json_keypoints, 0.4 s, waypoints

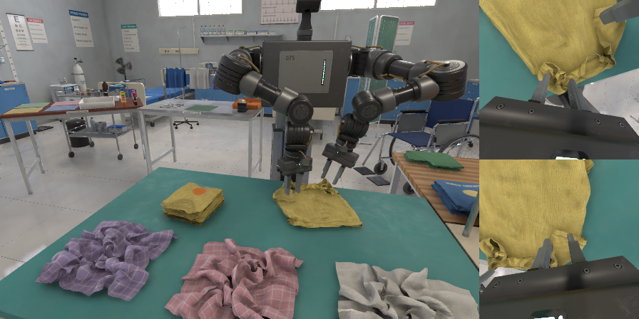R 476 -65 831, 0 0 -100, 42 -91 0, 32. L 401 78 844, 0 -28 -96, -57 -79 23, 36. Base. Camera 1311 -198 1277, -93 -6 -37, -6 100 0
{"right": {"points": [475.6, -65.2, 951.1, 465.2, -41.9, 831.0, 487.0, -88.7, 831.1]}, "left": {"points": [400.5, 111.7, 959.7, 384.6, 56.5, 850.7, 416.6, 100.3, 838.1]}, "base": [0.0, 0.0, 0.000]}

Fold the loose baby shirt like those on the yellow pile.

{"right": {"points": [474.5, -61.8, 919.7, 463.8, -38.5, 799.7, 485.6, -85.3, 799.8]}, "left": {"points": [399.3, 102.7, 919.9, 383.4, 47.5, 810.9, 415.4, 91.3, 798.3]}}
